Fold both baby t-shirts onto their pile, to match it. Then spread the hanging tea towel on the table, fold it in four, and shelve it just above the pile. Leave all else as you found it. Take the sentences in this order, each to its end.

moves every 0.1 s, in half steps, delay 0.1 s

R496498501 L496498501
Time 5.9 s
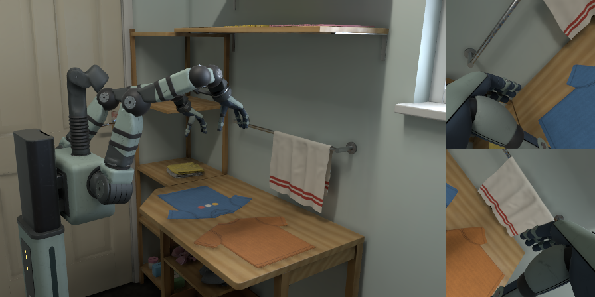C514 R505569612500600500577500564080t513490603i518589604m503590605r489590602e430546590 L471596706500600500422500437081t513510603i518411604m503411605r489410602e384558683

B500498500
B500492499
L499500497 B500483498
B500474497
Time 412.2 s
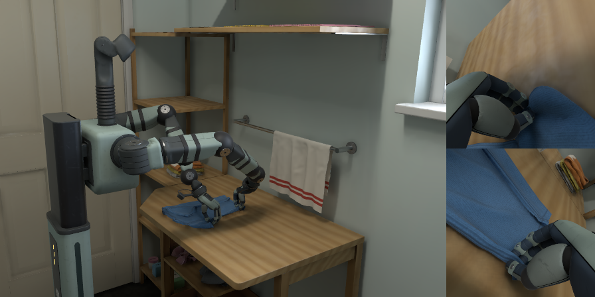C514 R518673687500600500447500585000t513535602i517547604m503547603r489545602e497587619 L489674647501600499406501535000t514463601i518451604m503451604r489453602e439576699

Rt502515494m501496499r500499500 Lr500501500
L495506502m501504499r500501500
Ri499490496r500499500
Rt501516493m500496499
Ri499489496r500499500 Li500512496m500505498r500501500
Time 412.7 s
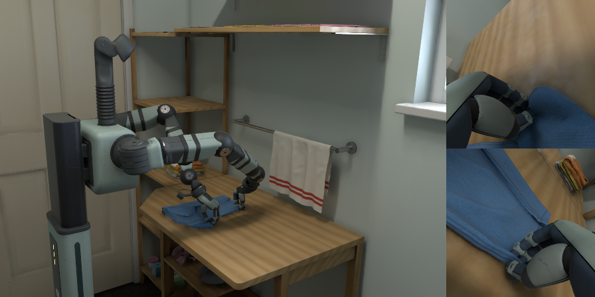C514 R518672687500600500447500585000t514534602i518547604m504547604r489544602e497587619 L488674647501600499406501535000t514463602i517451605m504451604r489455602e439576700

hold
Rm500496498
Rt501517493r500499500 Lt501486494i499513495
R496504499498500499500 L493500502500504500500
R496500499496500499500m500496498 L493494502501506498500
R496498501497500497500i499488495m500495498 L493488502499506497500t502485493r500501500
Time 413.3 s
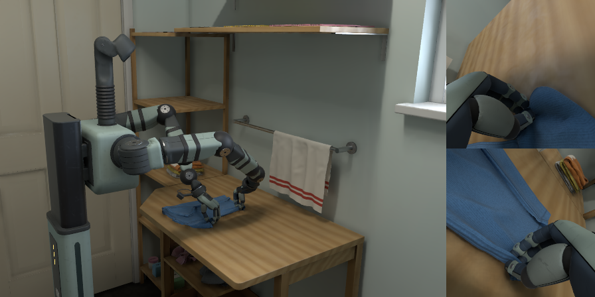C514 R518672687500600500447500585000t514534603i518546605m504546604r489543602e497587619 L488674647501600499407501536000t514464602i517451605m504452604r489456602e439576700

R496496501497500497500t501517492 L493482502499506496500
R496492501495500496500t501517492r500499500 L492478504499506496500m500505498
R496488501495500496500 L492478504498508495500
R495488502495500496500 L490478505497508497500
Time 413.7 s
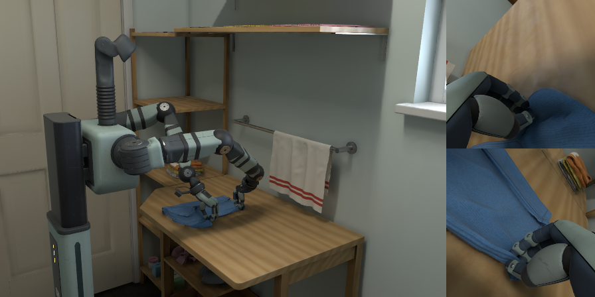C514 R518672687502600497447503585000t514535603i519547605m503546604r489542602e496585620 L487671648503600499408504540000t513463602i517451605m504452604r489456602e437573702

R497490503495500496500 L491476508498508495500
R497488503495500496500 L489476507498510495500
R497488503493500496500 L488476511496512494500
R494490504491500495500 L482472515494516492500
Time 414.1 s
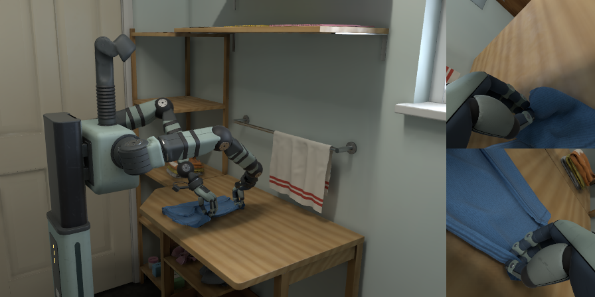C514 R518670687504600493447508584000t514535603i519547605m503546604r489542602e495582622 L486666649507600497411507546000t513463602i517451605m503452604r489456602e435570706

R492490506490500492500 L480470523493518489500
R490488509490500492500 L476470528492520491500
R490488511490500492500 L472470533492522491500
R489490513488500492500 L471472535493522489500
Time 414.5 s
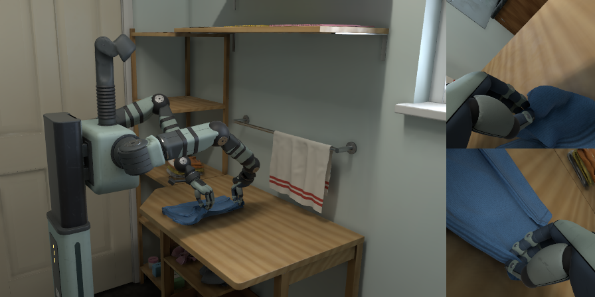C514 R517668688509599487448516584000t514535603i519547605m503546604r489542602e492579626 L482660653512599491419515556000t514463602i517451605m503452604r489456602e429566715

R489492513488500492500 L471478535491520489500
R488496515487500494500t501517492 L471488535489520490500
R489498513487500494500 L471496535489522490500
R489500513488500492500 L473502535489522490500
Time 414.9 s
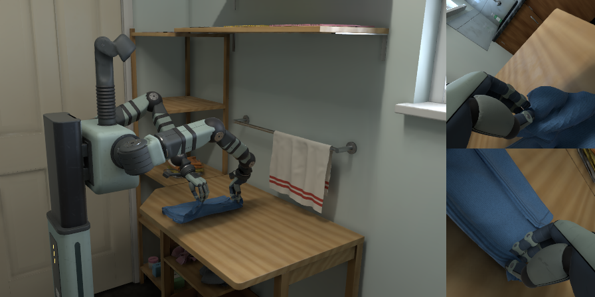C514 R515666691514597478449526582000t514535603i519547605m503546604r489542602e488577632 L477655661518597483430525567000t514463602i517451605m503452604r489456602e420567727

R489500513488500492500 L473506535488520492500e460532548
R490502511488500492500 L473506535490520492500
R488502511488500492500 L476508534490520492500
R490502511490500492500 L480510529490518492500
